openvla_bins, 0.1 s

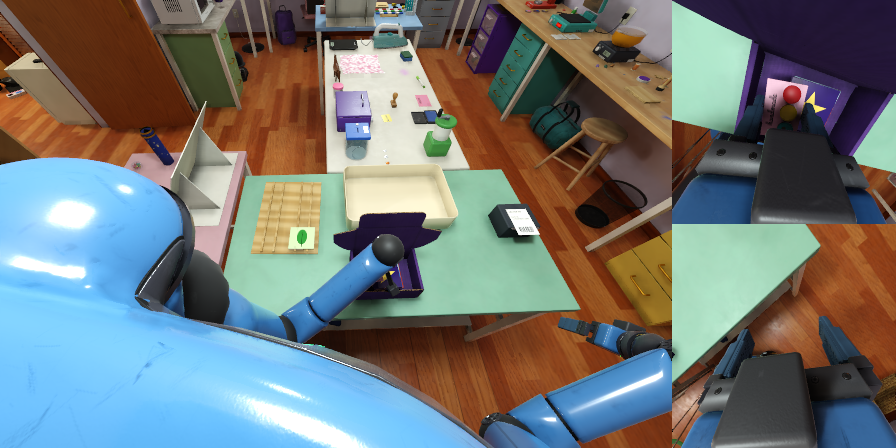R 620 270 617, 20 19 96, 88 39 -26, 94. L 113 135 794, -3 33 94, 99 -15 8, 54. Base. Head 28 56. Camera 838, 0 -56 -83

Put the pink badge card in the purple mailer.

128 128 128 128 128 128 255 139 130 134 129 131 133 122 128 128 128 128 128
